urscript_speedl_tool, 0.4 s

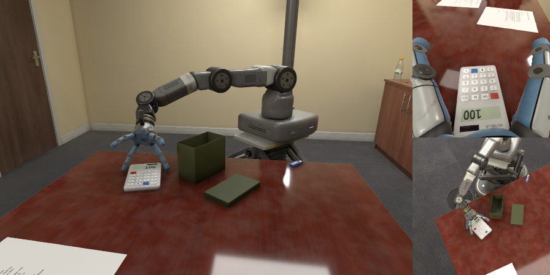R -197 329 760, 4 58 -81, -73 57 38, 126, tips 0 -95 107, 95 0 109, 0 96 108, -96 0 108. Camera 390, 0 32 95, 100 1 0

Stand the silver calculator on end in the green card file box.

speedl(in_tool([-0.007, 0.005, 0.007, 0.00, 0.00, 0.00]), a=5)
rq_move(0)
set_thumb([0.000, 0.000, 0.000])
set_index([0.000, 0.000, 0.000])
set_middle([0.000, 0.000, 0.000])
set_ring([0.000, 0.000, 0.000])
